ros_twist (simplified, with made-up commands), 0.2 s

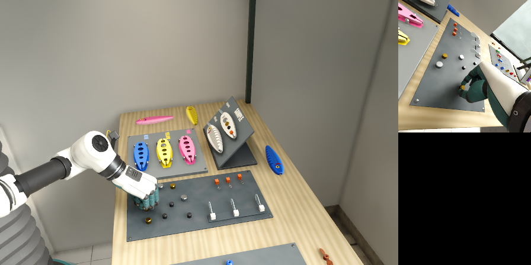R 285 -480 16, 0 0 -100, 49 -87 0, 4, tips 15 33 125, 16 59 126, 6 44 73, -10 41 65, -21 39 59. Base. Camera -148 -978 646, 69 49 -53, 56 -83 -4

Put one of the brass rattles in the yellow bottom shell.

twist: {linear: {x: 0.000, y: 0.000, z: 0.000}, angular: {x: 0.00, y: 0.00, z: 0.00}}
gripper: {position: 0.000}
thumb: {thumb_x: -0.001, thumb_y: 0.016, thumb_z: -0.001}
index: {index_x: 0.003, index_y: -0.013, index_z: -0.002}
middle: {middle_x: 0.000, middle_y: 0.001, middle_z: -0.006}
ring: {ring_x: 0.000, ring_y: 0.000, ring_z: 0.000}
little: {little_x: 0.000, little_y: 0.000, little_z: 0.000}
cmd_vel: {linear: {x: 0.000, y: 0.000}, angular: {z: 0.00}}
